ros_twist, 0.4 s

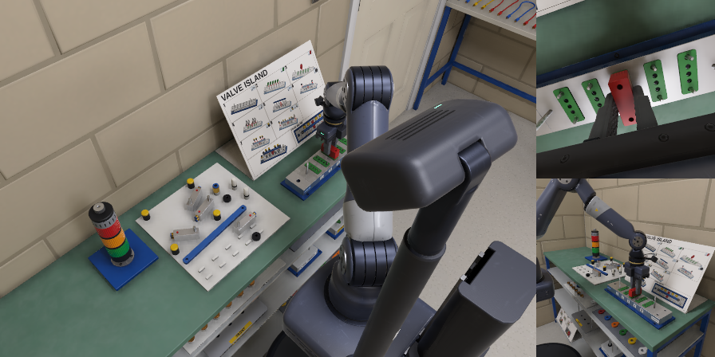R 439 -353 868, -1 -1 -100, 2 -100 1, 21. Base. Camera -132 506 1904, 46 -46 -76, -71 -71 0

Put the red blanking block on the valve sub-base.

twist: {linear: {x: 0.002, y: 0.000, z: -0.010}, angular: {x: 0.00, y: 0.00, z: 0.00}}
gripper: {position: 0.000}
cmd_vel: {linear: {x: 0.000, y: 0.000}, angular: {z: 0.000}}
